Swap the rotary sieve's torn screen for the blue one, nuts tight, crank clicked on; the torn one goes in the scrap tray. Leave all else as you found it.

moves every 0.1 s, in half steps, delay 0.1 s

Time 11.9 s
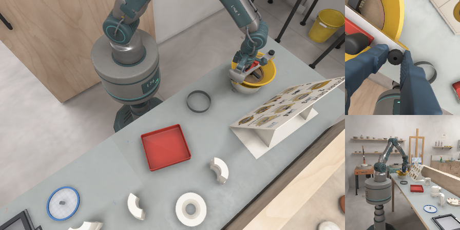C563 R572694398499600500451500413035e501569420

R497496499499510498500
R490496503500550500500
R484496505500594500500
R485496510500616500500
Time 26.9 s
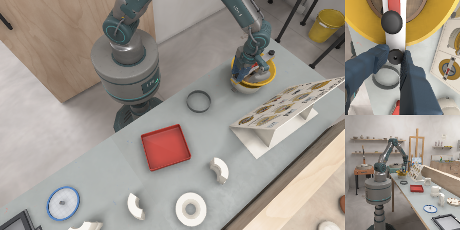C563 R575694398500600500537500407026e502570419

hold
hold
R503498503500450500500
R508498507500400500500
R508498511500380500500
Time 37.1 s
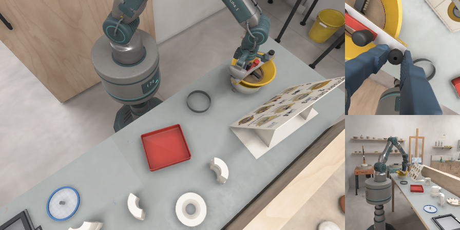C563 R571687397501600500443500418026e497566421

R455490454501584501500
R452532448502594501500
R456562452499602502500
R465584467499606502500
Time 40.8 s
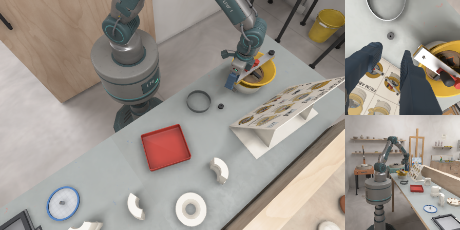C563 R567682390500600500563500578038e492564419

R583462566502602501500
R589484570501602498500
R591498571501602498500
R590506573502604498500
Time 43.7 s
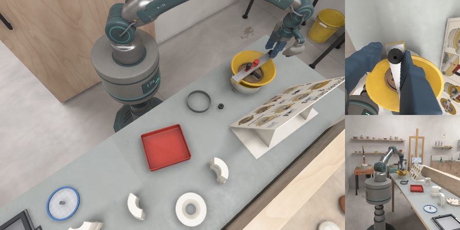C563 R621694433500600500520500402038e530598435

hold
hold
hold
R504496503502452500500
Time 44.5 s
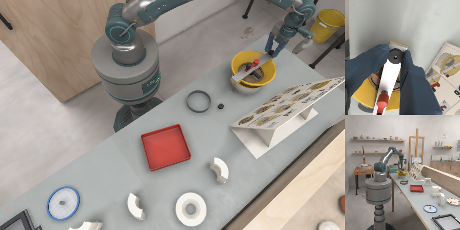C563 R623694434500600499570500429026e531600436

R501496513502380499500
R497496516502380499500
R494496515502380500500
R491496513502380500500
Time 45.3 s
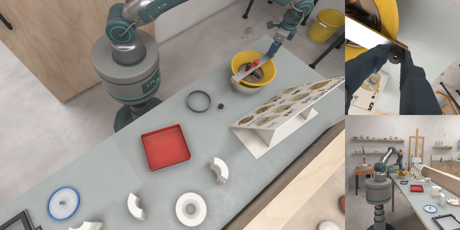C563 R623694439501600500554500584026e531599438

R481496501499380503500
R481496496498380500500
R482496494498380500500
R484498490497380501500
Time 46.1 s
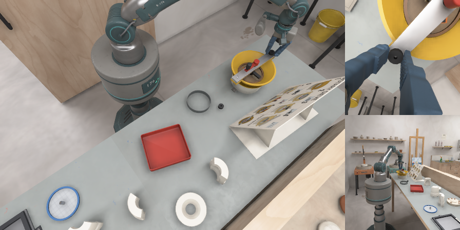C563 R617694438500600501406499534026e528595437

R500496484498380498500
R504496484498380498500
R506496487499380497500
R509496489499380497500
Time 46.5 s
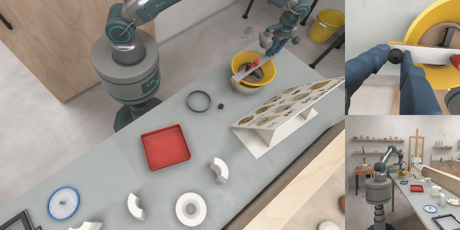C563 R618694435499600500415499447026e528595436

R508496491500388497510
R507498496501430497500
hold
R498496501501498498500
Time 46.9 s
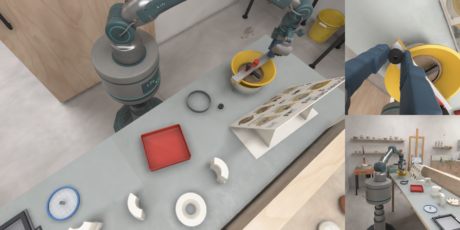C563 R620694433499600500474499404032e530597435

R496496501501508498500
R490494501499550498500
R482494501500596500500
R481494506500616500500
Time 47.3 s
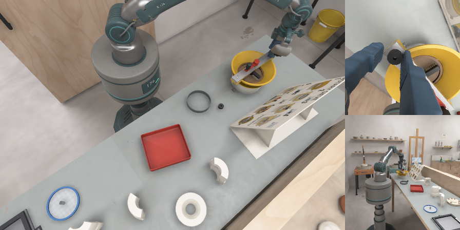C563 R619694433500600500461500408036e529596435

R485496511500620500500
R490498515500620500500
R493496517500620500500
R497496518502620501500
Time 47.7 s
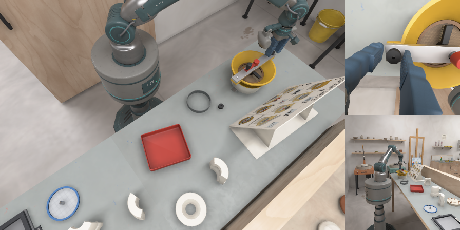C563 R617694436500600500404500472036e527594437

R499496516502622500500
R502498514500622500500
R507496512500620500500
R511496512500620500500
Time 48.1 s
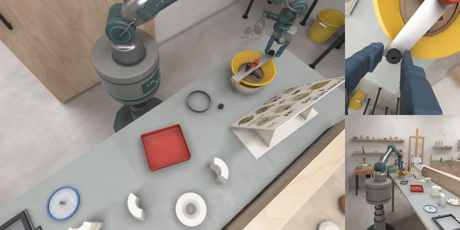C563 R617694439500600499418500558036e528594438

R512498508501620501500
R513498505503620499500
R515496498501620498500
R512496495500620500500
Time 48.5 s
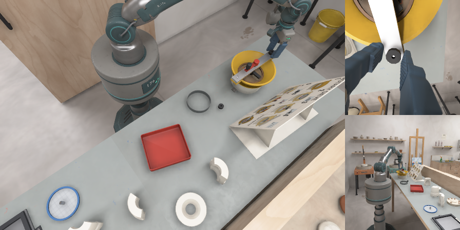C563 R620694441499600500494500600036e530598439

R511498492500620500500
R511498489500620500500
R508498487500620500500
R505496486500620500500
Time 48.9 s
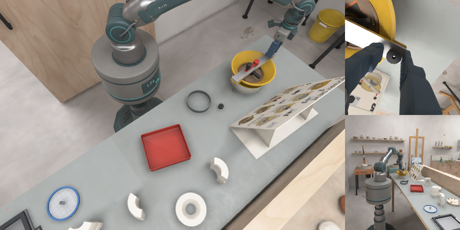C563 R624694439499600500574501567036e532602438

R501496482499620497500
R497496482499620498500
R493496484500620500500
R487498486500620500500
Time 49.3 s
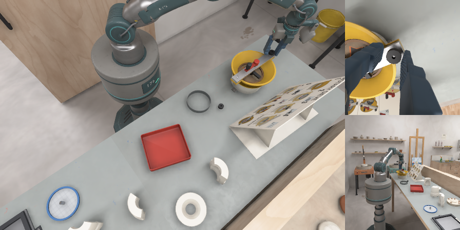C563 R625694436500600500599500484036e532602437

R485500489500612500464
R488496497500570500500
R493496499500526500500
hold
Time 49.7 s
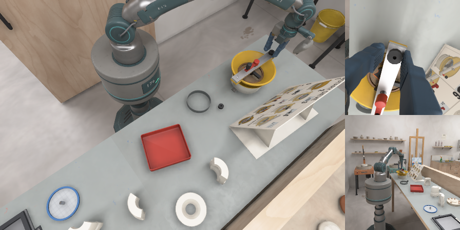C563 R623694434500600500561500421028e531600435

hold
hold
hold
hold
R502498504500448500500
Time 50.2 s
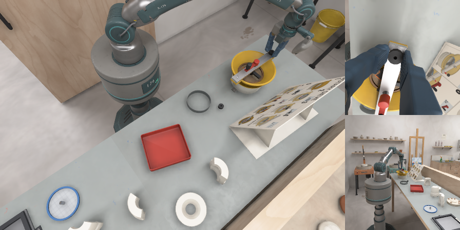C563 R623694434500600500560500420026e531600436

R504498508500398500500
R503498511500380500500
R501498513500380500500
R497498514500380500500
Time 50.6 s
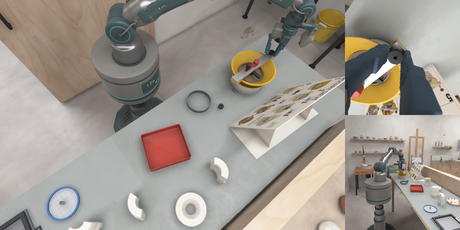C563 R624694436500600500597500477026e532601436

R494498513500380500500
R491498511500380500500
R488498511500380500500
R486498508500380500500
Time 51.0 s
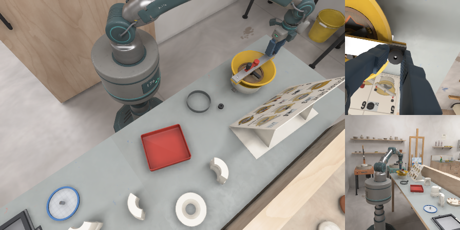C563 R623694439500600500579500562026e532601438

R485498507500380500500
R483498504500380500500
R483498500500380500500
R483498496498380500500
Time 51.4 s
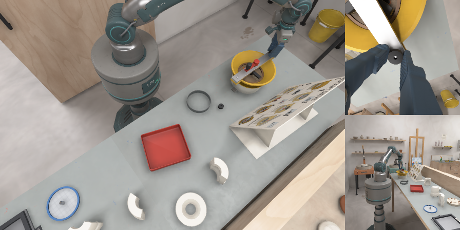C563 R621694440500600500501500600026e530598439

R484498495498380500500
R486498491498380499500
R487498490498380499500
R490498487499380499500
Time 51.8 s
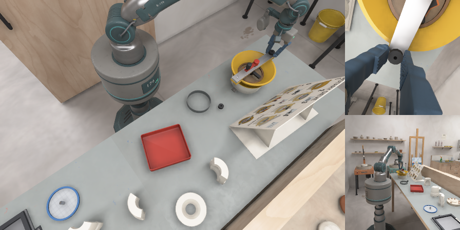C563 R618694439500600501422500563026e528595438

R493498486497380499500
R497498486497380499500
R500498486498380498500
R503498486498378498500
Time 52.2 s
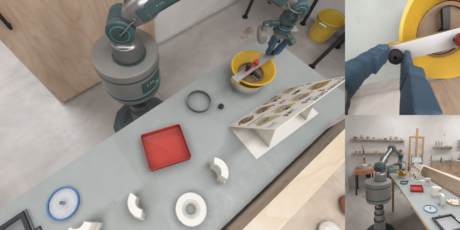C563 R617694436499600500402499479026e528595437

R506498487499378497500
R508498491499380497500
R508498494500388497510
R505498497501430497500
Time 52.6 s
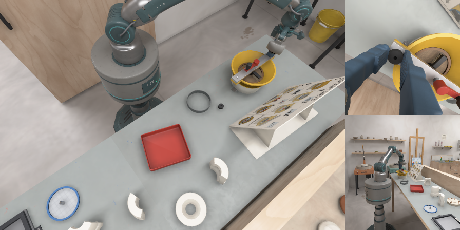C563 R619693434499600500455499411026e529596436

R499498498501474497500
hold
R496496501501510498500
R492494500499552498500
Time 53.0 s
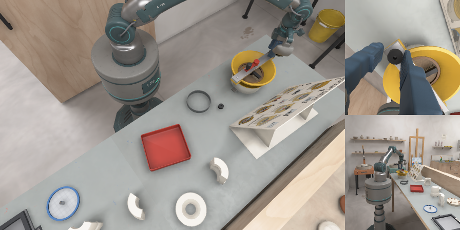C563 R620694433500600500475500403036e529597435

R484494501500596500500
R481494506500616500500
R485496511500620500500
R490496515500620500500
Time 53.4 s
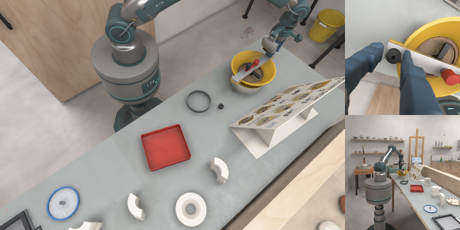C563 R617693434500600500419500442036e528594436

R493496517500620500500
R497496518502620501500
R499496516502620500500
R504498513500620500500
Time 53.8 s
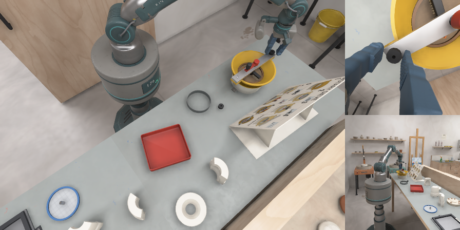C563 R617693438500600500404500527036e527593437

R508496514500620500500
R511498512500620500500
R512498508501620499500
R512498502503622499500
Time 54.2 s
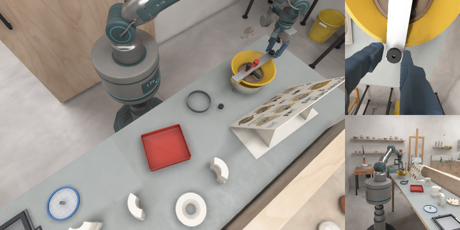C563 R619693441500600499461501592036e529596439

R513494499502622501500
R512496495500620500500
R513498494500620500500
R511496489500620500500
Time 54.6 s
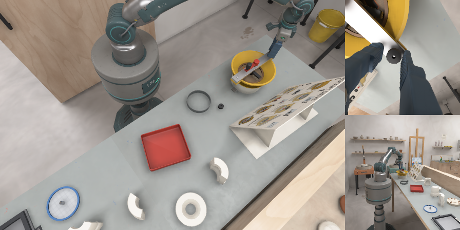C563 R623693440499600500548501588036e531600439

R507498485500620500500
R503496484499620499500
R501496485499620497500
R497498482501620498500
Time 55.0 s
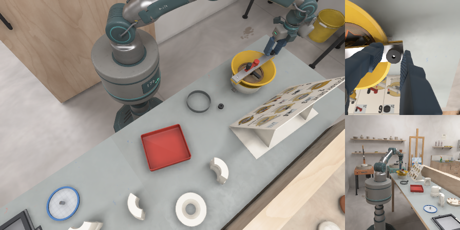C563 R625693438499600500599501517036e533602437

R493498482500620500500
R487498486500620500500
R484498492500612500464
R488496497500570500500
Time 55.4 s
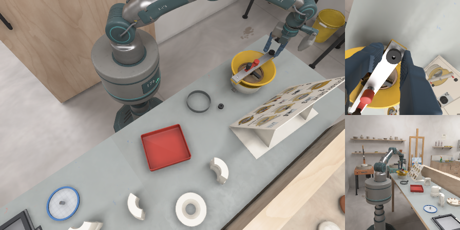C563 R623694434500600500575500434036e532601436

hold
R497498500500502500500
hold
hold
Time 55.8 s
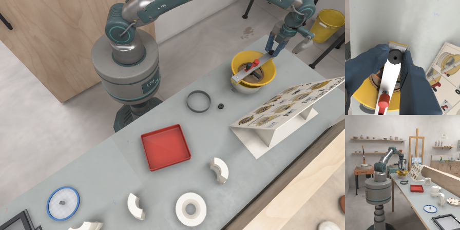C563 R623693434500600500560500420026e531600436

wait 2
R500498503500450500500
R504498508500400500500
R503498511500380500500
R500498512500380500500
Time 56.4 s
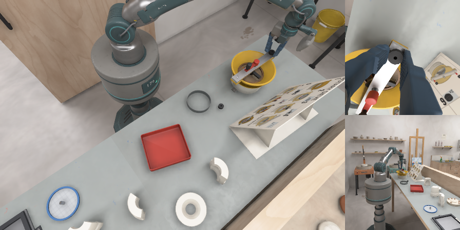C563 R623693435500600500584500446026e532601436

R499498513500380500500
R496498513500380500500
R491498511500380500500
R490498511500380500500
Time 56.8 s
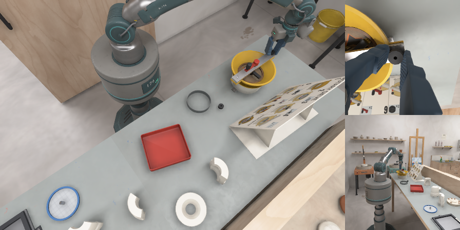C563 R624693438500600500595500532026e532601438

R488498509500378500500
R486498506500378500500
R485498503500380500500
R483498500498380501500
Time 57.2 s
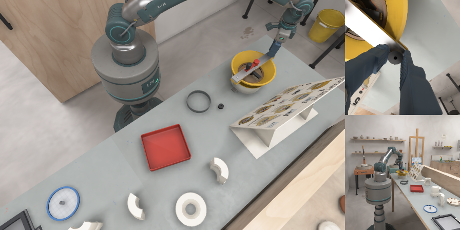C563 R622693440500600500534500594026e531599438

R484498498498380500500
R484498495498380500500
R486498491498380499500
R488498488498380499500
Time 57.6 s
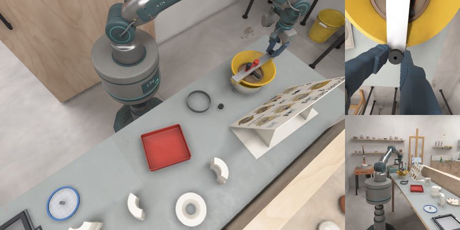C563 R619693440500600500448500585026e529596438

R490498487499380499500
R494498487499378498500
R497498486499378498500
R500498486498380498500
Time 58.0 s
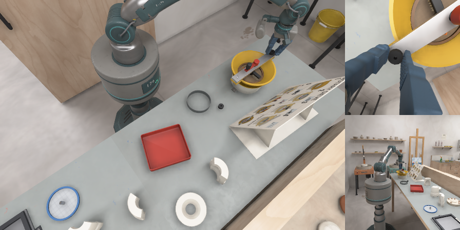C563 R617693437499600501401499512026e528595437

R503498486498380498500
R506498489499380497500
R508498491499380497500
R508498494500388497510
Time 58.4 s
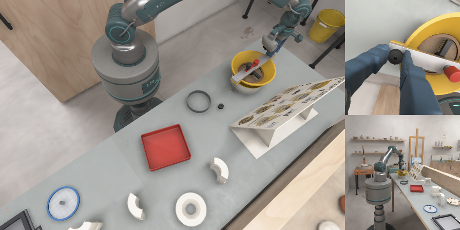C563 R618693434499600500429499430026e529596436

R505498497501430497500
R500498500501474497500
hold
R496496501501510498500
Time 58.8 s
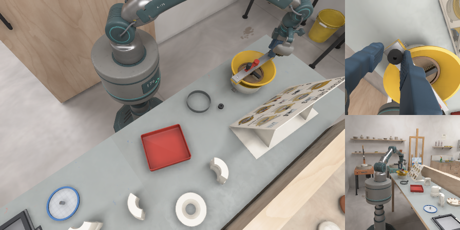C563 R620693433499600500475500403036e529597435

R490496501500552500500
R484494501500596500500
R483494505500616500500
R484494512500620500500
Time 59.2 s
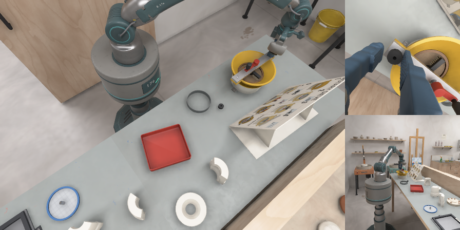C563 R618693434500600500442500418036e528595435

R488498516500620500500
R493498517500620500500
R498496516502620501500
R499496514502620500500
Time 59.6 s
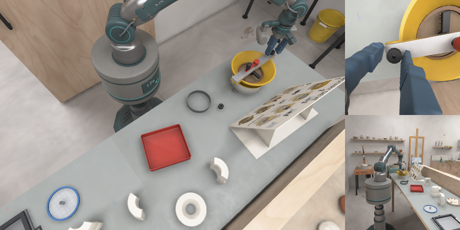C563 R617693437500600499400500494036e527593437

R502496514500620500500
R508496514500622500500
R511498512500620500500
R512498508501620501500
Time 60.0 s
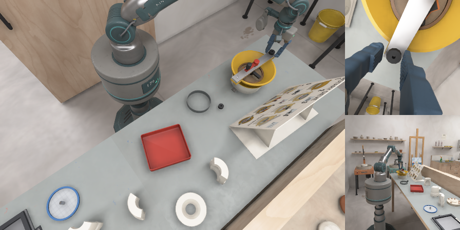C563 R618693440500600499433500574036e528595439

R512498502503620499500
R515496500501620498500
R512496497500620500500
R511496494500620500500
